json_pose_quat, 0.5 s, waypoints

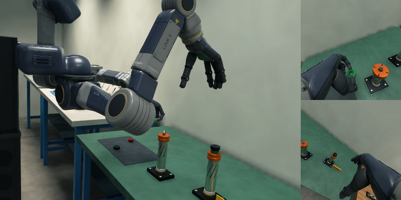R 374 -460 463, 0 0 -100, 100 0 0, 96, tips 15 -12 123, 21 106 124, 4 106 125, -13 107 122, -28 104 102. L 519 -37 215, 0 -37 -93, -100 -2 0, 14, tips 17 -24 108, 20 -63 109, 6 -45 63, -10 -43 56, -22 -42 51. Base. Camera -160 -1034 549, 53 83 -19, 85 -53 8
{"right": {"position": [0.374, -0.460, 0.463], "rotation": [0.001, -0.707, -0.707, 0.000], "gripper": 0.096, "thumb": [0.015, -0.012, 0.123], "index": [0.021, 0.106, 0.124], "middle": [0.004, 0.106, 0.125], "ring": [-0.013, 0.107, 0.122], "little": [-0.028, 0.104, 0.102]}, "left": {"position": [0.519, -0.037, 0.215], "rotation": [0.134, 0.700, -0.689, 0.133], "gripper": 0.014, "thumb": [0.017, -0.024, 0.108], "index": [0.020, -0.063, 0.109], "middle": [0.006, -0.045, 0.063], "ring": [-0.010, -0.043, 0.056], "little": [-0.022, -0.042, 0.051]}, "base": [0.000, 0.000, 0.000]}

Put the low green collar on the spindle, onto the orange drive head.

{"right": {"position": [0.374, -0.460, 0.462], "rotation": [0.002, -0.707, -0.707, 0.000]}, "left": {"position": [0.505, -0.119, 0.228], "rotation": [0.137, 0.695, -0.693, 0.135], "gripper": 0.000, "thumb": [0.016, -0.030, 0.104], "index": [0.020, -0.050, 0.102], "middle": [0.007, -0.044, 0.063], "ring": [-0.011, -0.043, 0.056]}}
